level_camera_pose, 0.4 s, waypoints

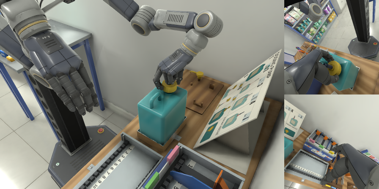R -162 296 357, 0 100 0, 74 0 -67, 96, tips 15 -12 123, 21 106 124, 4 106 125, -13 107 122, -28 104 102. L 71 472 595, 0 100 0, 96 0 29, 50, tips 15 -12 124, 24 -77 125, 7 -77 125, -10 -42 56, -22 -41 52. Base. Camera 694, -3 66 75, 100 5 0
R459574339500600500574500433096t500500500i500500500m500500500r500500500l500500500 L518618399500600500596500529050t500500500i500500500m500500500r500500500l500500500 B500500500

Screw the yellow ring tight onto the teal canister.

L518618398500600501570499571060t500503500i500493500m500493500r500501504l501502503
